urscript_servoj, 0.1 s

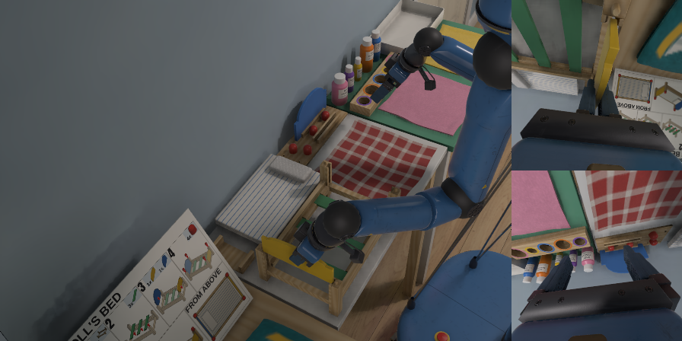R joints -21 0 113 -5 -84 10, 510 -73 161, 49 9 -87, -17 99 0, 94. L joints 68 -1 116 24 -98 -51, 311 542 164, 47 8 -88, -17 98 0, 12. Torso joints 741. Base. Camera -254 1136 1312, 52 -46 -72, -72 -68 -9
servoj([-0.3660, -0.0006, 1.9783, -0.0951, -1.4618, 0.1805]) # right
rq_move(0) # right
servoj([1.1807, -0.0230, 2.0217, 0.4186, -1.7032, -0.8875]) # left
rq_move(223) # left
set_torso([0.741])
set_base([0.000, 0.000, 0.0000])

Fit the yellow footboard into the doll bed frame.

servoj([1.1945, -0.0386, 2.0185, 0.4387, -1.6744, -0.9060]) # left
rq_move(255) # left
set_base([0.000, 0.000, -0.0001])
